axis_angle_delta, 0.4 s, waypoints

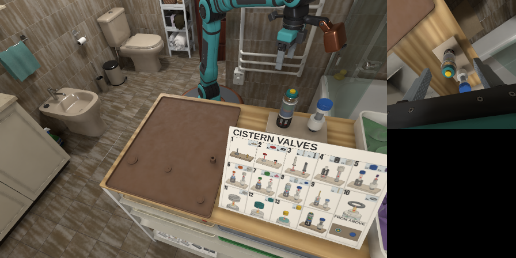R 660 196 300, 0 0 -100, -64 77 0, 80. Base. Camera 1304 -191 737, -67 2 -74, 15 98 -11

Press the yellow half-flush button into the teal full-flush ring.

position: -0.2 0.0 0.0; rotation: -0.89 0.45 -0.06 0.3
base: 0.0 0.0 0.0
